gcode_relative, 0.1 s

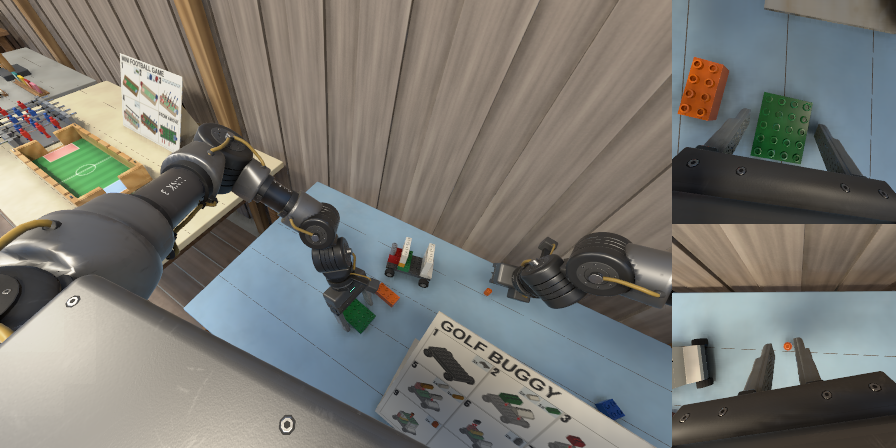R 586 -226 97, 49 3 -87, 7 -100 0, 26. L 388 87 15, -14 -41 -90, -94 33 0, 84. Base. Camera 120 31 717, 58 25 -78, 40 -92 0

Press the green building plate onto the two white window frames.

T2 G91 G1 X0.0 Y0.0 Z0.0 A0.0 B0.0 C0.3 S43.9
